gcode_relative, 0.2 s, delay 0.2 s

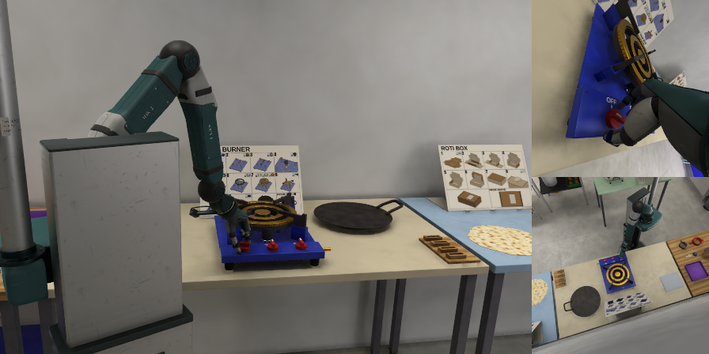R 145 -446 893, -24 -15 -96, 53 -85 0, 34, tips 15 13 124, 15 80 125, 6 43 74. Base. Camera -970 248 1464, 79 -55 -26, -56 -83 3

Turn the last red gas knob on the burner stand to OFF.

G91 G1 X0.0 Y0.0 Z-0.1 A-1.2 B2.3 C3.1 S33.7
